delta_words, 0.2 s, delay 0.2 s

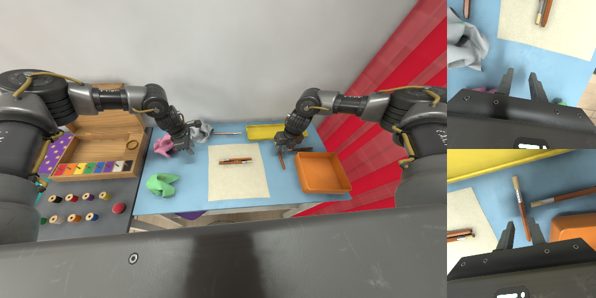R 292 630 405, 0 100 0, 100 0 9, 30. L -149 586 381, 22 97 1, 6 0 -100, 33. Base. Head -5 57. Camera 687, 0 84 54, 100 0 0

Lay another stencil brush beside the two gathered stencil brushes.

R right 6 down 6 tipaway 0 L right 0 B500500500 E501500
